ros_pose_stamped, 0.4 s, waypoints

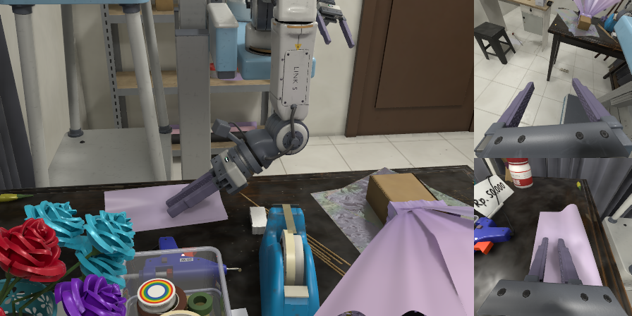R 34 -550 15, -85 -10 -52, -8 99 -7, 20. L 543 90 149, 12 -81 -58, -93 -30 22, 80. Camera 52 -1257 486, 12 88 -47, 99 -13 1
right_pose: {position: {x: 0.0345, y: -0.5497, z: 0.0154}, orientation: {x: 0.016, y: -0.873, z: 0.049, w: 0.486}}
right_gripper: {position: 0.0196}
left_pose: {position: {x: 0.5429, y: 0.0901, z: 0.1492}, orientation: {x: 0.745, y: -0.483, z: 0.305, w: 0.344}}
left_gripper: {position: 0.0800}

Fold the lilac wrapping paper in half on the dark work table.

right_pose: {position: {x: 0.0347, y: -0.5517, z: 0.0153}, orientation: {x: 0.118, y: -0.865, z: -0.009, w: 0.487}}
right_gripper: {position: 0.0197}
left_pose: {position: {x: 0.5428, y: 0.0901, z: 0.1493}, orientation: {x: 0.745, y: -0.483, z: 0.305, w: 0.344}}
